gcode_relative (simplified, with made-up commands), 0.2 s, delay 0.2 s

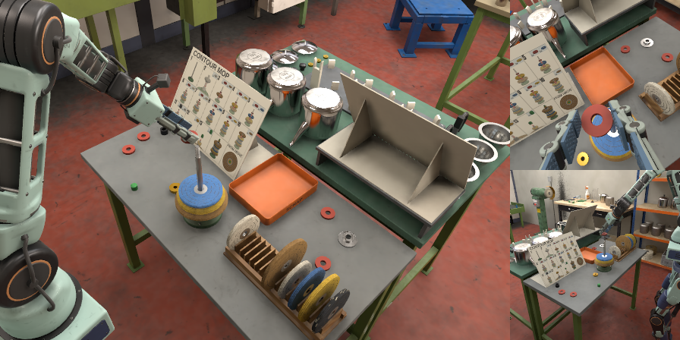R 540 117 330, 56 -30 -77, -47 -88 0, 44. Base. Camera -34 -514 1046, 57 40 -71, 61 -79 4

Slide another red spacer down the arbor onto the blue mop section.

G91 G1 X-0.3 Y-1.1 Z-1.0 A0.0 B0.0 C0.0 S34.4
